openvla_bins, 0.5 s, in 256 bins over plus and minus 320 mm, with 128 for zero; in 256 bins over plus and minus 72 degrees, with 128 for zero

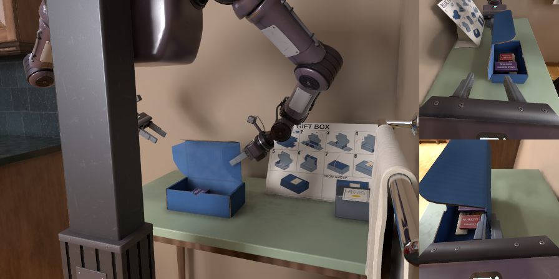R 88 79 1224, -73 53 44, 36 -25 90, 7. L -198 -11 1328, 82 55 -13, -36 34 -87, 60. Base. Camera 1226, -3 -98 -17

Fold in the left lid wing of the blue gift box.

128 128 128 128 128 128 0 139 144 147 123 127 131 140 128 128 128
